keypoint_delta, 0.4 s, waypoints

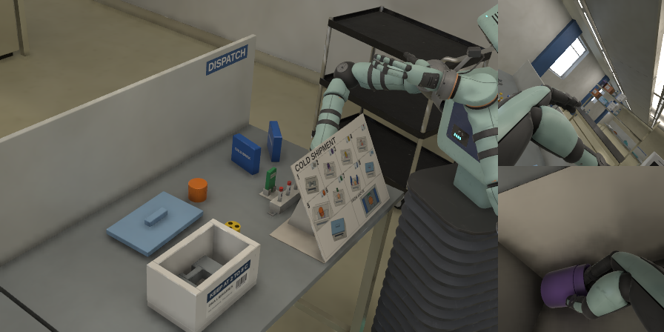R 337 1125 1527, -5 11 -99, 53 85 6, 0, tips 14 32 104, 18 44 105, 4 45 105. L 357 529 1299, -58 -8 81, 80 9 59, 81, tips 13 10 103, 18 -89 104, 3 -89 105. Base. Camera 2036, 4 54 84, 100 -7 0

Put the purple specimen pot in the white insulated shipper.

R490485511499500500499500500t502517493i500492497m500493497 L499500501500500500500500499 B500500500
